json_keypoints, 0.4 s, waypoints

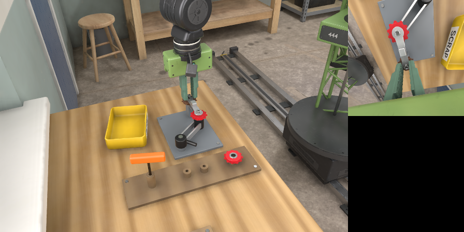R 916 -84 63, 0 0 -100, 93 -36 0, 16. Camera 1354 425 517, -48 -64 -60, -77 64 -7
{"arm": {"points": [916.2, -84.1, 183.0, 899.2, -77.5, 63.1, 932.6, -90.2, 63.0]}}

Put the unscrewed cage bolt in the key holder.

{"arm": {"points": [916.8, -83.5, 183.1, 907.2, -68.3, 63.1, 925.3, -99.1, 63.1]}}
